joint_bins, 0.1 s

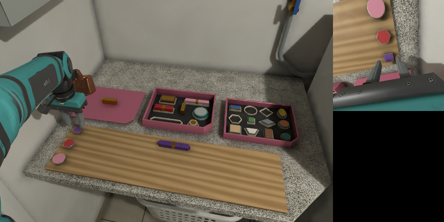R joints -16 -11 123 0 68 21, 500 122 57, 0 0 -100, 10 100 0, 40. Camera -86 -274 678, 73 10 -68, 11 -99 -2

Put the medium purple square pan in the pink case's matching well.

128 129 130 128 125 128 92
